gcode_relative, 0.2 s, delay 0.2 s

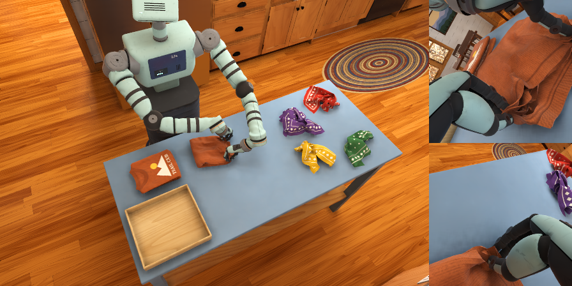R 412 166 854, 2 -15 -99, -13 98 -15, 3, tips 14 35 102, 17 50 105, 4 51 104. L 542 131 872, 9 -19 -98, 41 90 -14, 0, tips 12 -34 103, 18 -46 105, 3 -45 104. Base. Camera 1167 -294 2098, -50 27 -82, 43 90 3

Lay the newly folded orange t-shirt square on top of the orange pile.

T1 G91 G1 X0.3 Y-0.4 Z0.8 A0.0 B0.0 C0.0 S0.2
T1 M100 (thumb) 0.2 1.0 0.4
